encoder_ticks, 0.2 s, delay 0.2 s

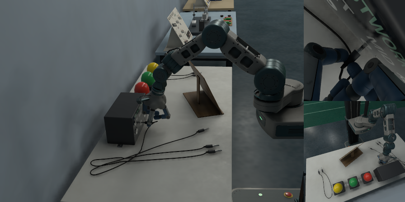R joints -51 66 45 90 1 28 77, 659 -16 51, 28 -9 -96, -7 -99 8, 4, tips 0 -26 156, -24 0 99, 0 -3 145, -21 0 125. Torso joints 590. Base. Camera 486 1364 833, 10 -89 -44, -99 -8 -6
1472,2803,2563,3074,2059,2362,2922,4,0,-26,156,-24,0,99,0,-3,145,-21,0,125,590,0,0,2048

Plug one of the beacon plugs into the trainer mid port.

1442,2839,2570,3075,2052,2314,2921,0,0,-10,149,-24,0,99,0,-15,136,-20,0,125,589,0,0,2048
